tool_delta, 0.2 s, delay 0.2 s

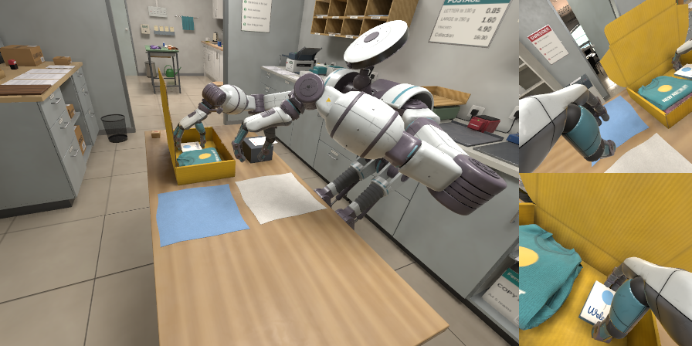R -284 498 1041, -2 100 -1, -92 -2 -39, 85, tips 21 7 154, 30 111 155, 6 112 154. L 0 347 687, -16 99 3, 95 14 26, 43, tips 21 -26 153, 30 -90 155, 5 -90 155. Base. Camera 525, 4 52 86, 100 -7 0

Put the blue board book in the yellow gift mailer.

R500500501500500500494t500502500i500499500m500499500 L500500500500500500501t500499500i500499500m500501500 B500500500
